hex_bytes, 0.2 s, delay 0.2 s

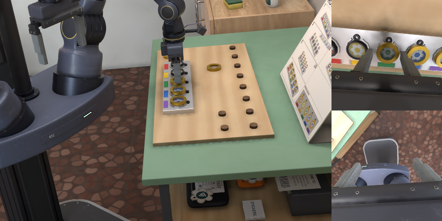R -282 450 1134, 0 100 0, -62 0 -78, 110. L -28 729 1531, 0 100 0, 0 0 -100, 58. Camera 1583, -5 49 87, 100 9 0

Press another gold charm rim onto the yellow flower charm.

8027FC80080080080000098B6977E980080080079A
